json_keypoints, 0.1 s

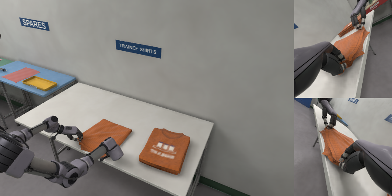R 595 -146 833, 16 22 -96, 56 78 28, 0, tips 16 42 123, 21 56 125, 5 57 125, -11 52 122, -29 53 110. L 593 125 826, 22 -25 -94, -61 71 -34, 0, tips 17 -47 120, 22 -60 126, 5 -59 125, -11 -55 122, -30 -55 109. Base. Camera -139 -841 1900, 74 41 -53, 50 -87 2
{"right": {"points": [575.2, -172.8, 948.3, 589.2, -153.6, 830.3, 600.5, -138.1, 835.8], "thumb": [15.6, 41.7, 122.6], "index": [21.2, 56.0, 124.6], "middle": [5.0, 57.1, 124.9], "ring": [-11.2, 52.0, 121.9], "little": [-29.3, 52.9, 109.6]}, "left": {"points": [565.9, 155.3, 938.6, 586.6, 131.9, 822.3, 598.9, 117.6, 829.1], "thumb": [16.5, -46.8, 120.2], "index": [21.6, -60.1, 125.6], "middle": [5.0, -58.9, 124.8], "ring": [-11.4, -54.7, 122.3], "little": [-29.7, -54.8, 109.4]}, "base": [0.0, 0.0, 0.000]}

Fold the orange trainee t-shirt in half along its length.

{"right": {"points": [576.2, -172.2, 950.8, 590.2, -153.1, 832.8, 601.5, -137.6, 838.3], "thumb": [18.6, 66.7, 110.6], "index": [20.3, 41.2, 118.3], "middle": [5.0, 48.3, 120.9], "ring": [-11.2, 51.6, 121.9], "little": [-29.4, 52.7, 109.5]}, "left": {"points": [566.8, 155.3, 940.5, 587.5, 131.9, 824.2, 599.8, 117.7, 831.0], "thumb": [18.5, -64.8, 111.2], "index": [20.6, -43.0, 118.3], "middle": [5.0, -51.9, 121.2], "ring": [-11.6, -53.9, 122.1], "little": [-29.9, -54.7, 109.4]}, "base": [0.2, 0.2, 0.000]}
